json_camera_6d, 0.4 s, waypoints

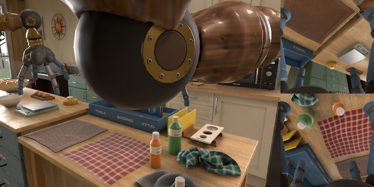R 64 26 775, 0 97 22, -97 -5 22, 195, tips 0 -110 179, 109 0 179, 0 109 179, -109 0 179. L -443 -46 948, -1 88 47, -68 34 -65, 195, tips 0 110 179, 110 0 179, 0 -110 179, -110 0 179. Base. Camera 437, 0 -97 -23
{"right": {"position": [0.064, 0.026, 0.775], "rotation": [-0.226, 0.218, -0.949, -0.974, -0.047, 0.221], "gripper": 0.195, "thumb": [0.000, -0.110, 0.179], "index": [0.109, 0.000, 0.179], "middle": [0.000, 0.109, 0.179], "ring": [-0.109, 0.000, 0.179]}, "left": {"position": [-0.443, -0.046, 0.948], "rotation": [0.732, 0.324, -0.600, -0.682, 0.338, -0.649], "gripper": 0.195, "thumb": [0.000, 0.110, 0.179], "index": [0.110, 0.000, 0.179], "middle": [0.000, -0.110, 0.179], "ring": [-0.110, 0.000, 0.179]}, "base": [0.000, 0.000, 0.000]}

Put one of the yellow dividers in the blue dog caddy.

{"right": {"position": [0.066, 0.026, 0.774], "rotation": [-0.226, 0.219, -0.949, -0.974, -0.048, 0.221], "gripper": 0.195, "thumb": [0.000, -0.110, 0.179], "index": [0.109, 0.000, 0.179], "middle": [0.000, 0.109, 0.179], "ring": [-0.109, 0.000, 0.179]}, "left": {"position": [-0.441, -0.046, 0.947], "rotation": [0.732, 0.324, -0.600, -0.682, 0.339, -0.648], "gripper": 0.195, "thumb": [0.000, 0.110, 0.179], "index": [0.110, 0.000, 0.179], "middle": [0.000, -0.110, 0.179], "ring": [-0.110, 0.000, 0.179]}, "base": [0.010, 0.025, -0.027]}
